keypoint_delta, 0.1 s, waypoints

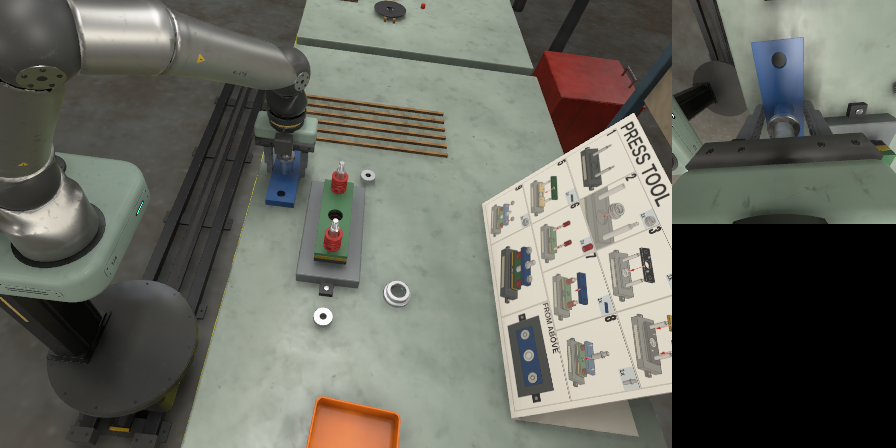R -43 626 620, 0 100 0, 100 0 -9, 56. Base. Camera 649, 7 79 61, 100 -9 0

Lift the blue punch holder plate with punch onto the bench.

R500497500509500499489500501 B500500500
